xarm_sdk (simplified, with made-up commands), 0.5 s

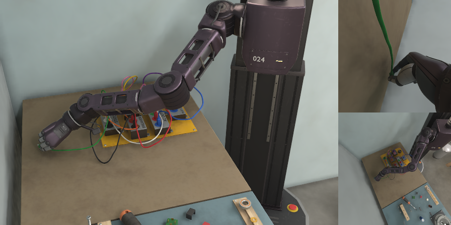R 429 -649 22, -16 -75 -64, 99 -16 -5, 0, tips 13 30 105, 13 49 106, 6 37 54, -8 34 48, -18 34 43. Base. Camera 1349 -5 829, -81 -21 -55, -25 97 -1
arm.set_servo_cartesian([429.4, -648.7, 21.5, -175.5, 49.9, 84.1])
arm.set_gripper_position(5)
arm.move_thumb(12.6, 30.1, 104.6)
arm.move_index(13.0, 49.1, 106.3)
arm.move_middle(5.6, 37.2, 53.8)
arm.move_ring(-8.2, 34.3, 47.8)
arm.move_little(-18.1, 34.4, 42.9)
base.move(0.0, 0.0, 0.0)

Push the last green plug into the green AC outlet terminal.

arm.set_servo_cartesian([429.2, -648.5, 24.9, -175.5, 49.9, 84.2])
arm.set_gripper_position(0)
arm.move_thumb(14.7, 44.0, 99.7)
arm.move_index(15.2, 34.4, 101.3)
arm.move_middle(5.6, 37.6, 52.7)
arm.move_ring(-8.2, 34.5, 47.1)
arm.move_little(-18.0, 35.0, 42.6)
base.move(0.1, 0.0, 0.0)
